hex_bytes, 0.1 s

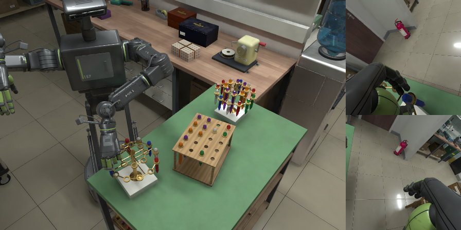R -595 653 776, 0 100 1, 25 1 -97, 96, tips 15 -12 123, 21 106 124, 4 106 125, -13 107 122, -28 104 102. L -256 892 668, 0 100 0, -14 0 99, 23, tips 15 -28 125, 23 -66 126, 7 -66 126, -10 -40 65, -21 -39 59. Base. Camera 1067, 0 68 73, 100 0 0

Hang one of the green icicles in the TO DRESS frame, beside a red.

8008008008008008000008008008008008008008008008008008008008008008007FF7FD7C8800800800C3F800800800800800800800800800800800800800800800800800800
